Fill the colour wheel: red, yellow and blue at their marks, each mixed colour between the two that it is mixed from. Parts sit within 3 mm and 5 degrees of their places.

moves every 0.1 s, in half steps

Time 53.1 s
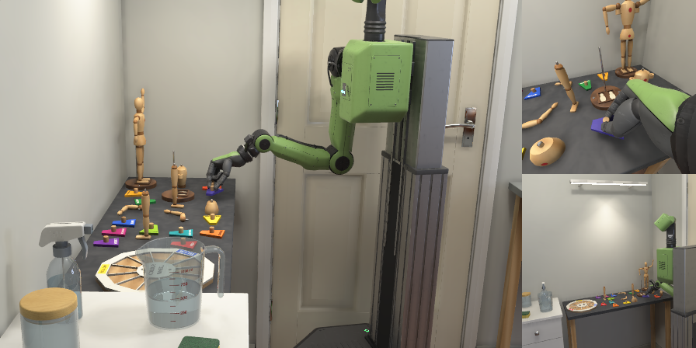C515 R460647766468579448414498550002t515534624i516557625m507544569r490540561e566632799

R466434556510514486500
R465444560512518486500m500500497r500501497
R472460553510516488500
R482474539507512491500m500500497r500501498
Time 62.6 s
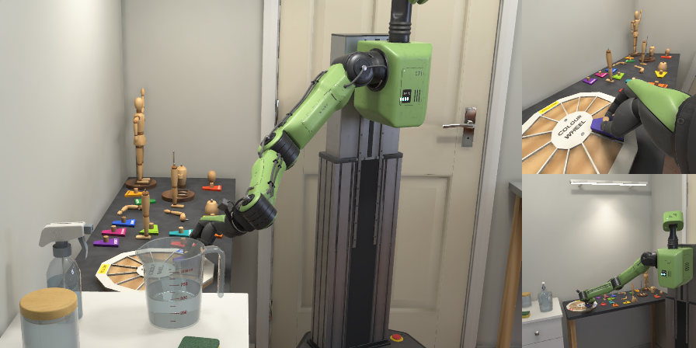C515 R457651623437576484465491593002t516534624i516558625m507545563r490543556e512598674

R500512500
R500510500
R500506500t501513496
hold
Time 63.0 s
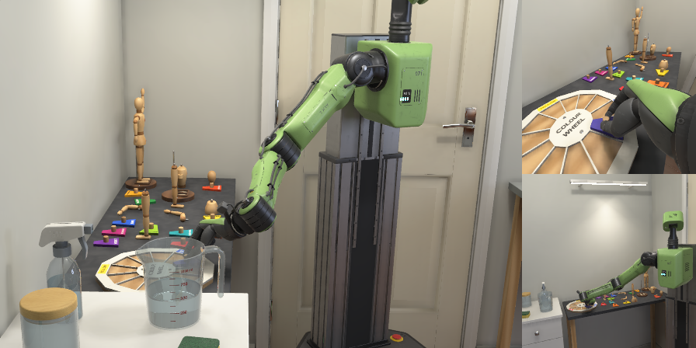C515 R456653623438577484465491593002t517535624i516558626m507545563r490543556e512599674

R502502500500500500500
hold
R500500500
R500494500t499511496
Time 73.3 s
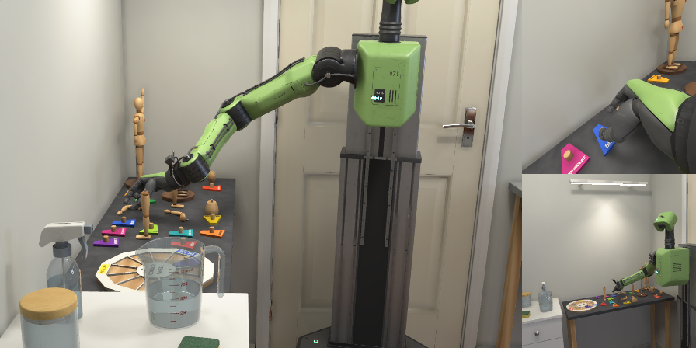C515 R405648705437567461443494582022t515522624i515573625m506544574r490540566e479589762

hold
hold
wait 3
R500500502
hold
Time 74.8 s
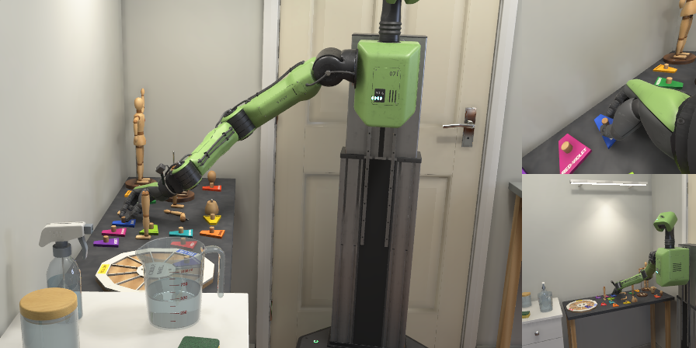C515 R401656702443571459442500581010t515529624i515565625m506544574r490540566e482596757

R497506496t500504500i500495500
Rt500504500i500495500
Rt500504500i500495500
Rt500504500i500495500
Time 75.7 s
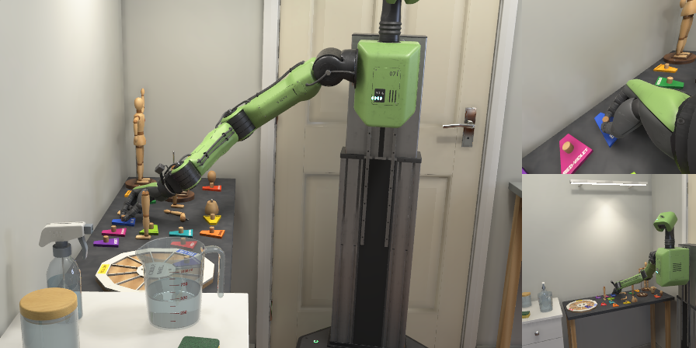C515 R401655702442571460442499582002t515534624i516558625m506544572r490540563e481595757

R508434497504502514500t501513496m500500497r500500497
R515418494507502517500m500500497
R524416488507500517500t502512497m500500497r500500497
R536424482506500515500
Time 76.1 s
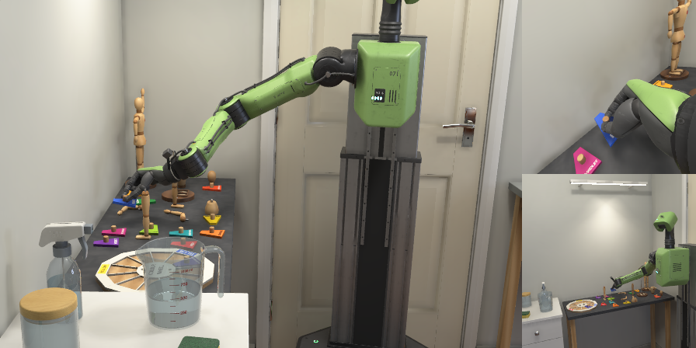C515 R404638700434565463444489582002t515534624i516558625m506544568r490540560e477586760

R547434477508498511500m500500497r500501497
R556442471507494507500
R564450466507490503500
R571456461506486501500m500500497r500501499
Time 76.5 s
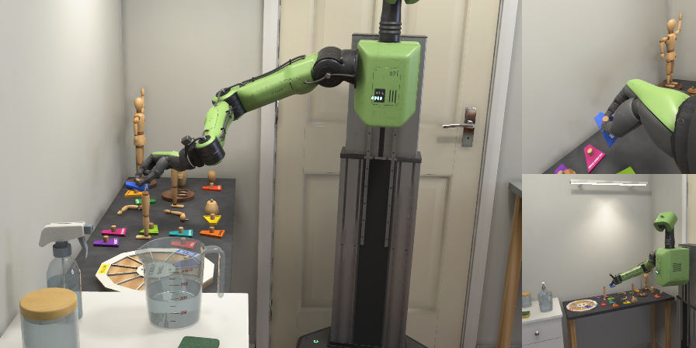C515 R416625694432563463441482579002t515534624i516558625m506544566r490541557e474581761

R576460454506480497500
R579468445503474493500
R577476435501464492500m500501499r500501499
R571484426498458490500
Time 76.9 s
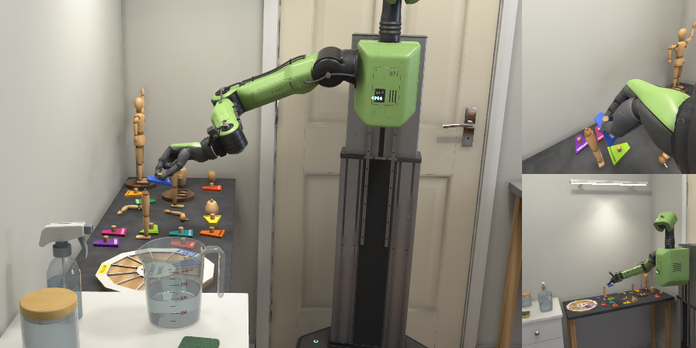C515 R433618682443567452426482565002t515534624i516558625m506544563r490542556e474580760

R558496416495452491500
R546506408495448491500
R532514406496454490500
R522520406499462492500
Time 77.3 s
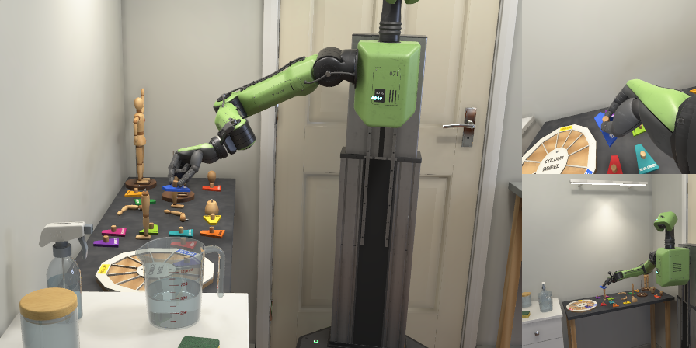C515 R445618662468569435407490535002t515534624i516558625m506545563r490543556e476587758

R512526409499466494500
R507534414499472496500
R502542421501476496500
R501550429502478498500
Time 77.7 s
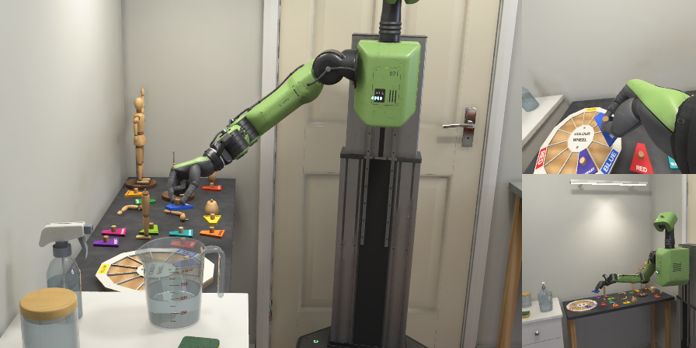C515 R447625643486570430401494514002t515534624i516558625m506545563r490543556e486603747

R499560441500480498500
R497568454499484496500
R495576470501490494500
R497578482501492494500
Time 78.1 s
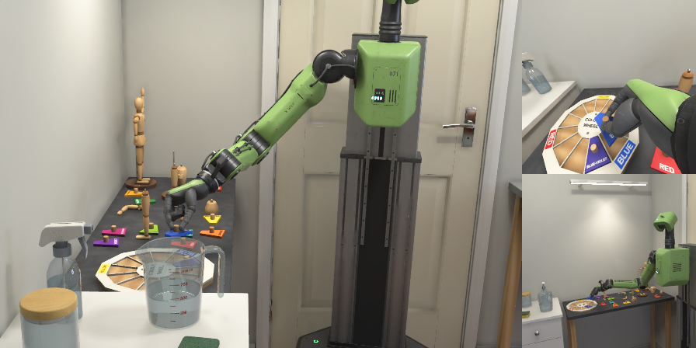C515 R448640632496571429400496502002t515534624i516558625m506545563r490543556e494611738

R499564492501494496500
R498546500
R498522502
R500506502500500500500
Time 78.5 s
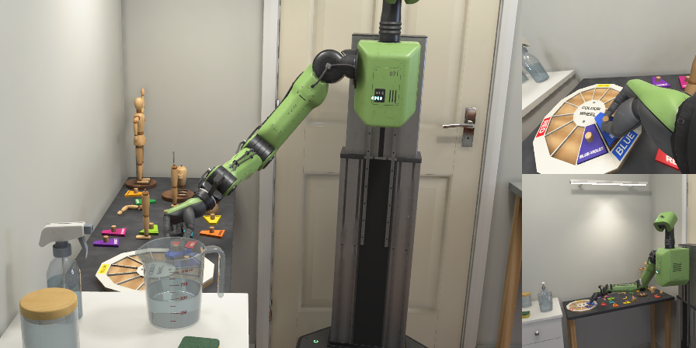C515 R448650631500571430400499499002t515534624i516558625m506545563r490543556e497614736

R500500500
hold
hold
R500504500502502500500
R502508498506502499500
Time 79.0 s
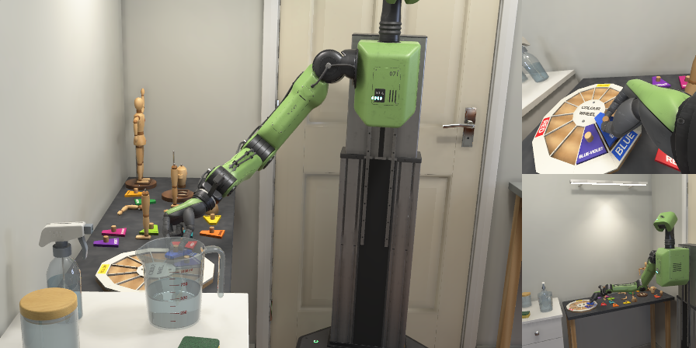C515 R447651631500572430400499499002t515534624i516558625m506545563r490543556e497614735

R502512498
R500514500502500500500
R500514502
R500510500500500498500t503512496
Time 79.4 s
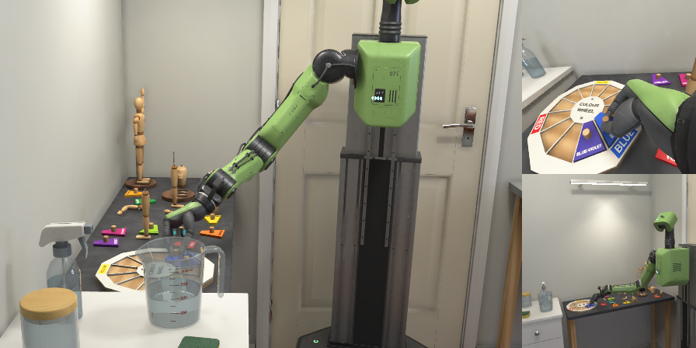C515 R448654631500573432400500499002t515534624i516558625m506545563r490543556e498615734

hold
hold
hold
R500500500t501506498i501494498
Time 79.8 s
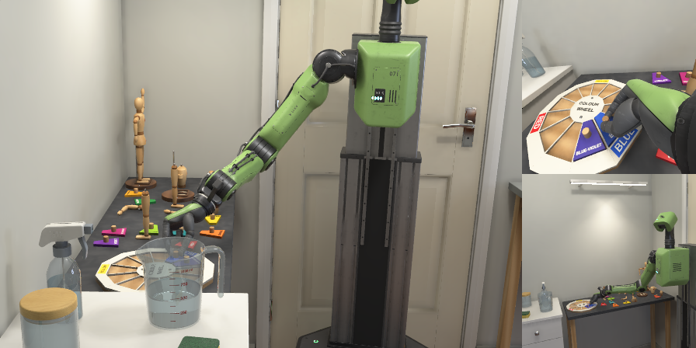C515 R448654631501573432400500499002t516534624i516558625m506545563r490543556e499615734

R500502500t500499500i500499500
Rt500499500i500501500
R500498500t500498500i500503500
R500496500t500497500i499504500
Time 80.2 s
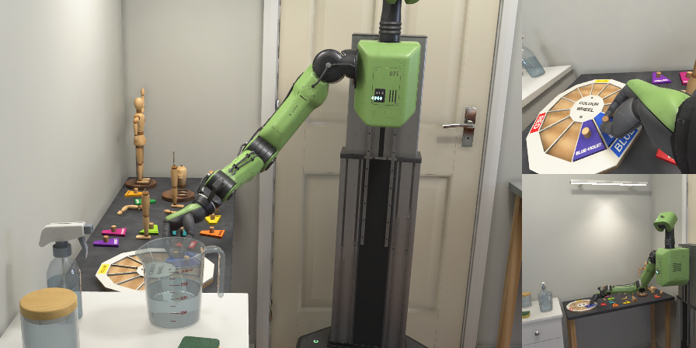C515 R448654631501573432400500499005t516532624i516560625m506545563r490543556e499615734

R500494502t500492500i499508500m500500502r500499502
R500482502500502502500t499490500i499510500m500497504r500498506
R499470508i499508500m500500505r500497507
R498462525499504504500i500505500m500499507r500498506
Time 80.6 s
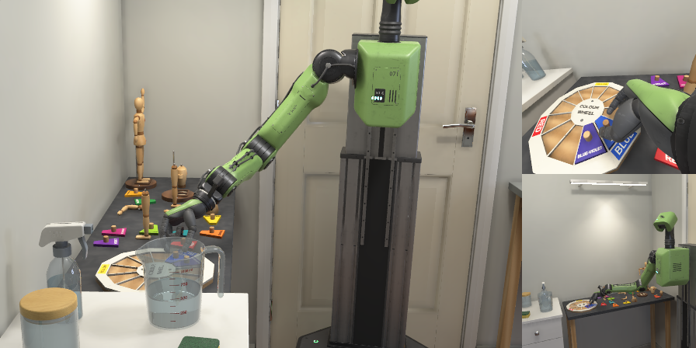C515 R447651632499573432400499500019t515523624i515570625m506543566r490541561e497614735

R495460543499504504500i500502500m500500506r500500504
R493470558497502505500m500500505r500500503
R493482562497500505500m500500503
R497492559r500500501
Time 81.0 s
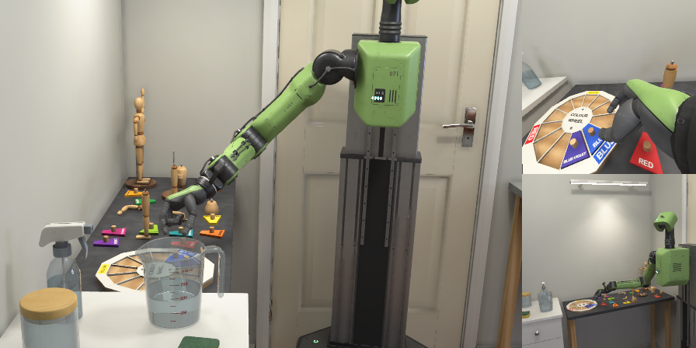C515 R446644644495572430400495503021t515522624i515572625m507543573r490540566e490607749

R498496555500496502500
R500500553500494500500
R504504550500494498500
R505506548501492496500
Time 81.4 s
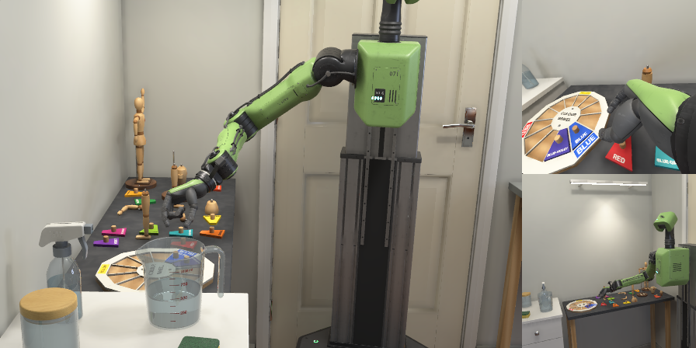C515 R446644655497571430400495499021t515521624i515572625m507543574r490540566e483596761

R507508543501492496500
R508512537503492493500
R507516533503492493500
R506518525503494495500
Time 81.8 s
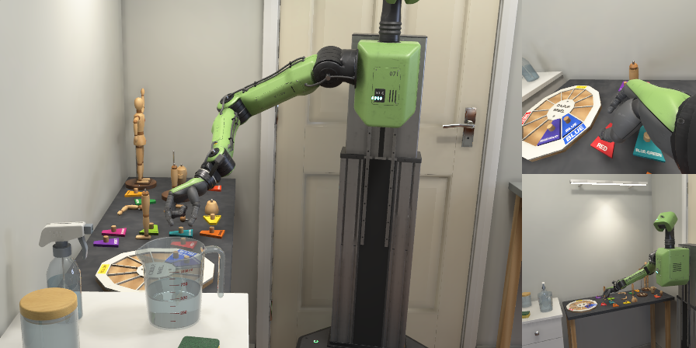C515 R447646664505573431400500493021t515521624i515572625m507543574r490540566e478585766

R505520517504496497500
R502514510502498498500
hold
hold
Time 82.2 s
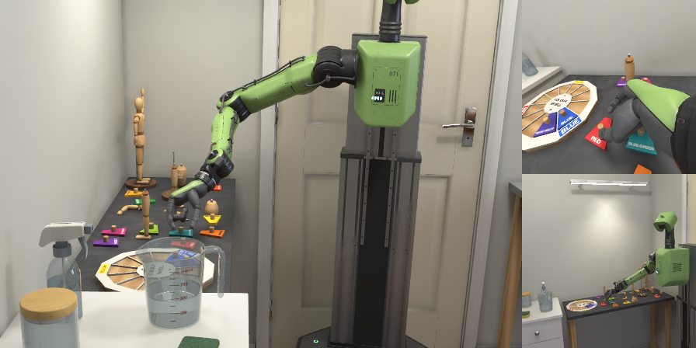C515 R448649666507573432400502491021t515521624i515572625m507543574r490540566e478584767

hold
R501510494500500502500t500505500i500495500
R502522486
R503528481498500502500i500495500
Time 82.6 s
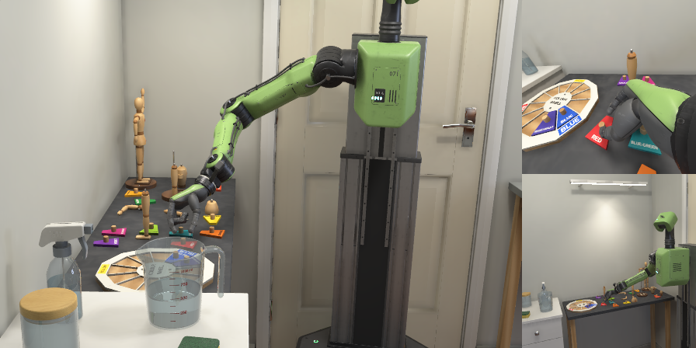C515 R448652664506573432400500491015t515526624i515568625m507543574r490540566e480589767

R501528482t500503500i500495500
R502522486t500503500i500495500
R502514490t500503500i500495500
R501506494t500504500i500495500
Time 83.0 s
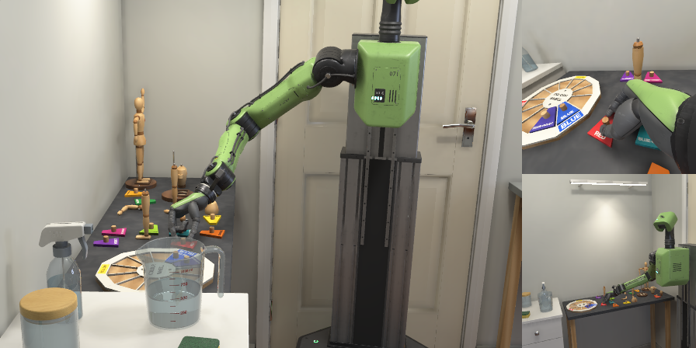C515 R448656661506573432400500491009t515529624i515562626m507543574r490540566e486598765

R500502498t500504500i501495500
Rt500504500i501494500
Rt500504500i501494500
Rt499500500i500498500
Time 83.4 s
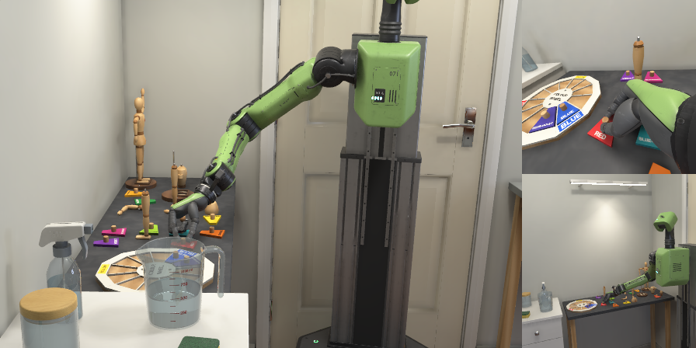C515 R448656661506573432400500491004t515532625i516558626m507543574r490540566e486599764

Rt500505499i500495498r500500499
R500496500t500510497i501490496m500500497r500500497
R498478500498500500500t501513496i502488495
R498456500m500500497r500500497
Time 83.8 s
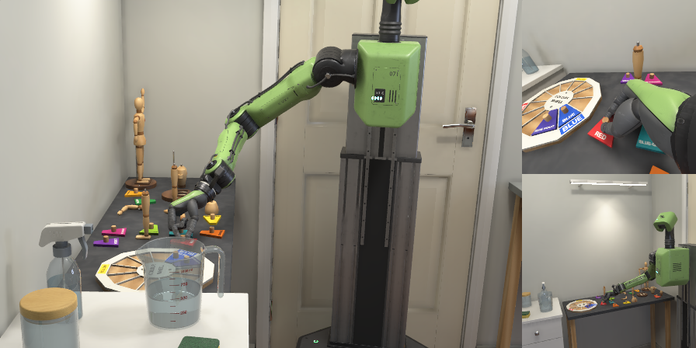C515 R448653661506572431400499491002t515533624i516556625m507543571r490540563e485597765

R502436500498502502500t502514496i502488496m500500497r500500497
R506422497498502502500m500500497
R505418495499506504500m500500497r500500497
R501418492499510508500
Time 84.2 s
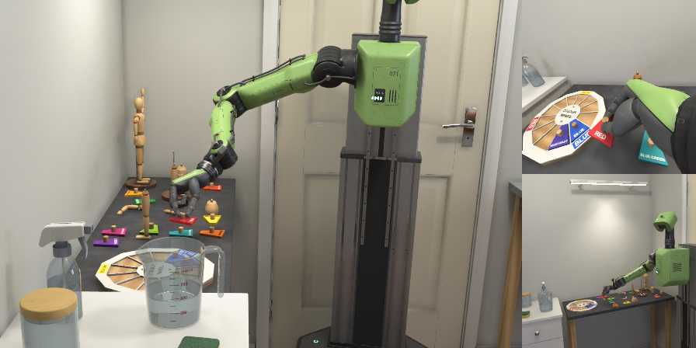C515 R448636660501571430400496495002t515533624i516557626m507544568r490540560e475580765

R477420493498518512500i502487495m500500497r500501497
R451422499497526517500
R433432508497532519500
R424440516497534521500m500501497r500501499
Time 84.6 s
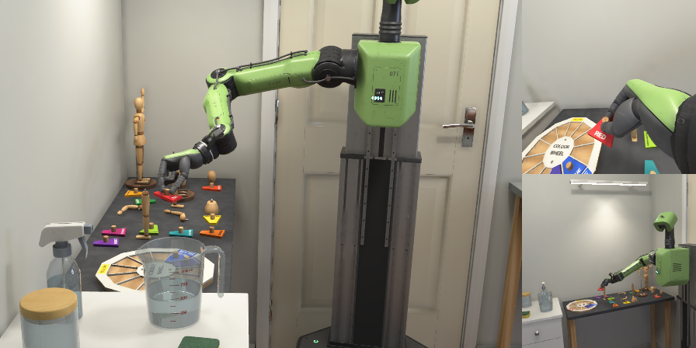C515 R436621661477568431403483515002t515533624i516556625m507544565r490541557e469566759

R419446523497536519500
R417452529497538517500
R419458539498540514500r500501499
R422462547500542512500
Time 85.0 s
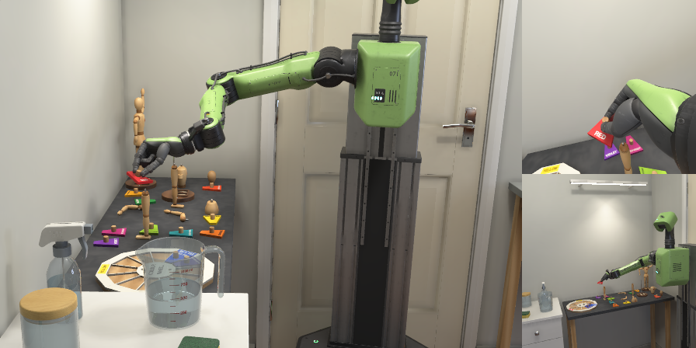C515 R417611669451564440414473542002t515533624i516556625m507545563r490543556e469568757

R424470556501544508500
R429478564503546506500
R440490568504546499500
R452500566503544495500
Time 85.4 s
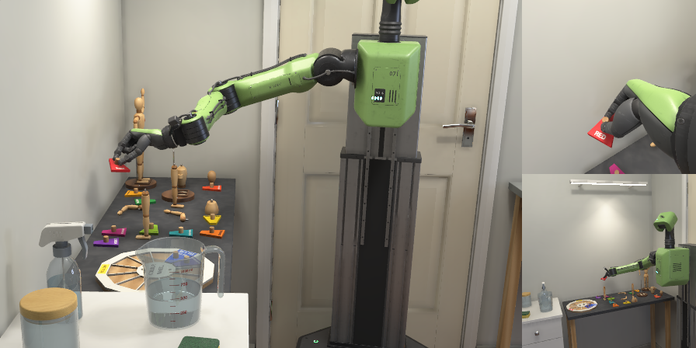C515 R402608683433564462433470568002t515533624i516556625m507545563r490543556e471575754

R468506552503534495500
R483508535503522495500
R495506519503512495500
hold
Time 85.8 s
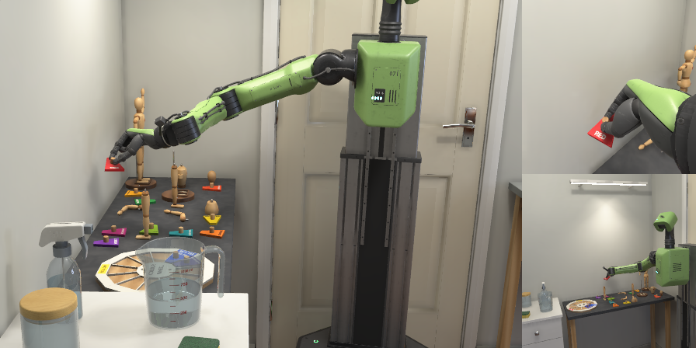C515 R398609690431567474443471577002t515533624i516556625m507545563r490543556e472579752

hold
hold
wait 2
B500500506
B500500516
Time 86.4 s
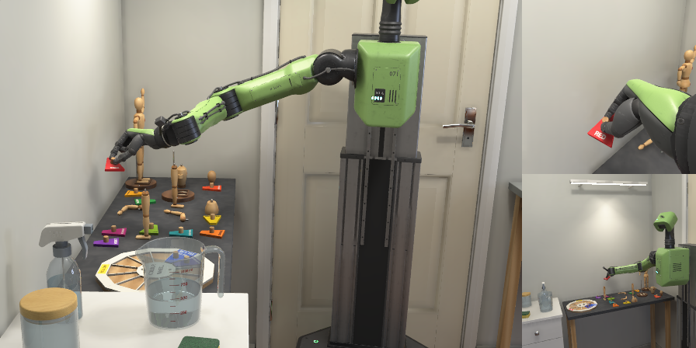C515 R398609689431567473442471576002t515533624i516556625m507545563r490543556e472579751

B500500530
R501498496 B500500541
B500500551
B500500559
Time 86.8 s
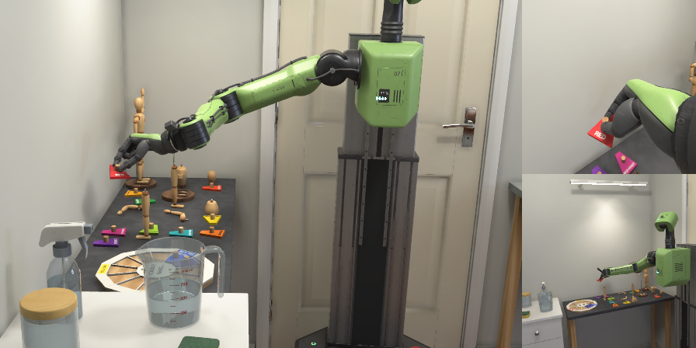C515 R407609666434567465434471569002t515533624i516556625m507545563r490543556e473579736

R502500500 B500500566
B500500571
R504498497 B500500575
B500500577
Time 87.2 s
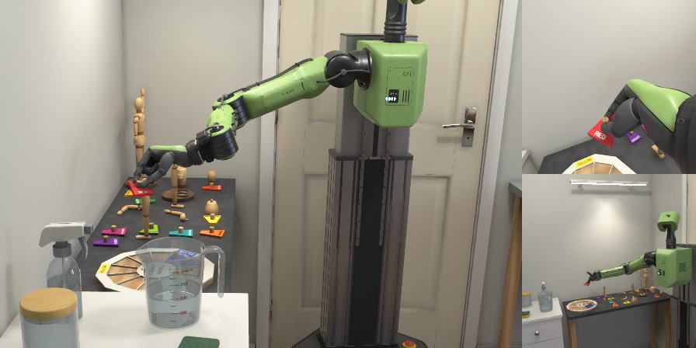C515 R430609628443567452421471553002t515533624i516556625m507545563r490543556e479579711

B500500577
B500500574
B500500569
R500500502 B500500563
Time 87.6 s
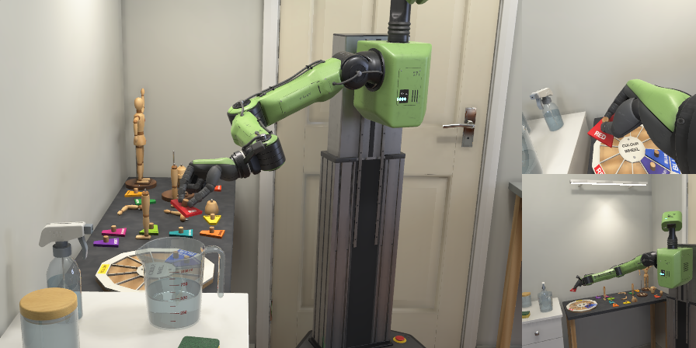C515 R462609594456567441411471534002t515533624i516556625m507545563r490543556e491579685

B500500556
B500500547
R498500500 B500500536
B500500525
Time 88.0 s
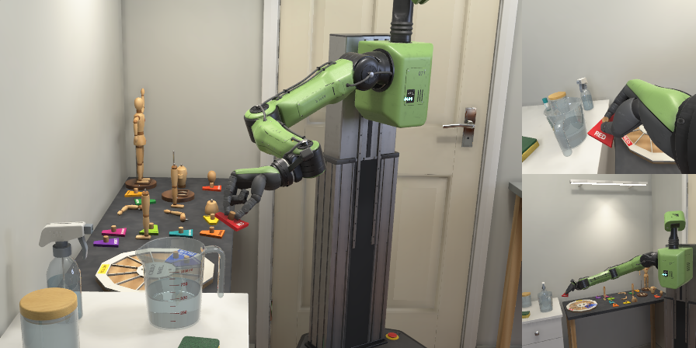C515 R487609576465567435407471521002t515533624i516556625m507545563r490543556e502579671

B500500513
R498500500
hold
hold
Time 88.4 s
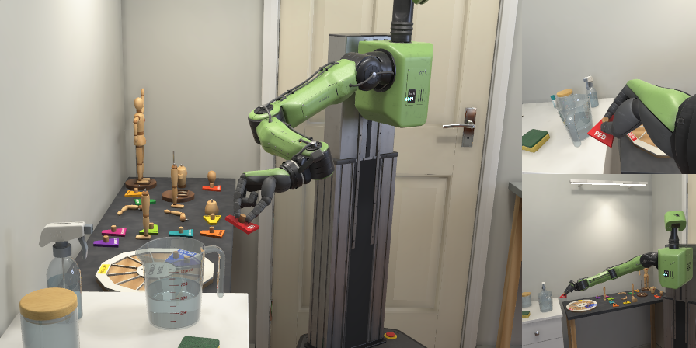C515 R491609573466567434406471519002t515533624i516556625m507545563r490543556e504579669

hold
hold
R479512509498510498500
R456526517495522495500
